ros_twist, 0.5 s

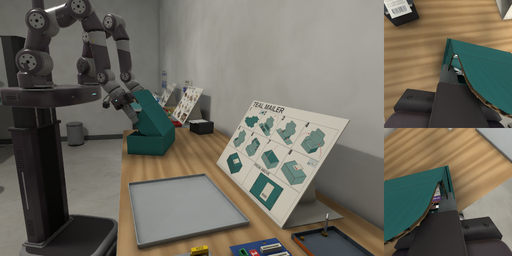R 452 -110 159, 58 1 -81, -2 -100 -3, 2. L 451 120 161, 59 1 -81, 3 -100 2, 2. Base. Camera 840 -1049 355, -14 96 -22, 99 15 3

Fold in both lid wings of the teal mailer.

right_twist: {linear: {x: -0.031, y: 0.002, z: -0.079}, angular: {x: -0.01, y: -0.61, z: -0.02}}
right_gripper: {position: 0.000}
left_twist: {linear: {x: -0.034, y: 0.001, z: -0.077}, angular: {x: 0.02, y: -0.62, z: 0.00}}
left_gripper: {position: 0.000}
cmd_vel: {linear: {x: 0.000, y: 0.000}, angular: {z: 0.000}}
